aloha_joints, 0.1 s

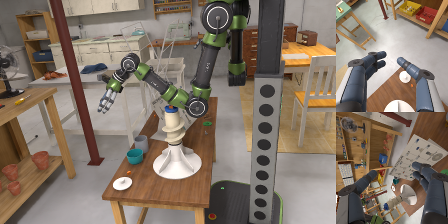R joints 75 -10 139 103 -99 118, 351 -379 497, 77 29 -56, -42 -43 -80, 78, tips 0 -42 145, 12 51 147, -12 54 147. L joints 21 9 126 2 -89 104, 526 474 439, 21 72 -67, 80 -51 -30, 23, tips 0 19 145, 12 -20 146, -12 -21 147. Torso joints 678. Base. Camera -191 1282 852, 41 -82 -41, -91 -40 -10
[0.366, 0.155, 2.193, 0.037, -1.557, 1.818, 0.18, 0.000, 0.019, 0.145, 0.012, -0.020, 0.146, -0.012, -0.021, 0.147, 1.309, -0.182, 2.423, 1.804, -1.727, 2.054, 0.62, 0.000, -0.042, 0.145, 0.012, 0.051, 0.147, -0.012, 0.054, 0.147, 0.678, 0.000, 0.000, 0.000]

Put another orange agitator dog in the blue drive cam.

[0.384, 0.129, 2.194, 0.071, -1.535, 1.781, 0.18, 0.000, 0.020, 0.146, 0.012, -0.021, 0.146, -0.012, -0.021, 0.147, 1.309, -0.182, 2.421, 1.804, -1.727, 2.054, 0.62, 0.000, -0.042, 0.146, 0.012, 0.051, 0.147, -0.012, 0.055, 0.147, 0.678, 0.000, 0.000, 0.000]
